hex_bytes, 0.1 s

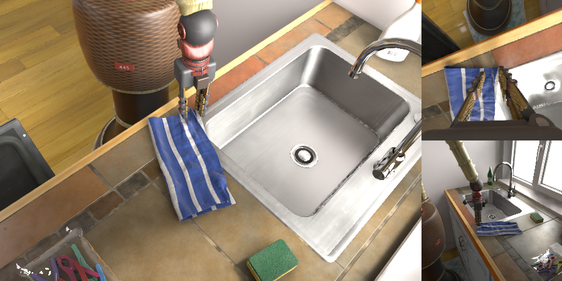R 18 804 669, 0 100 0, 90 0 44, 36. Camera 1006, 7 81 58, 100 -9 0

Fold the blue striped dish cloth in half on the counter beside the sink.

803833800800800800BAF
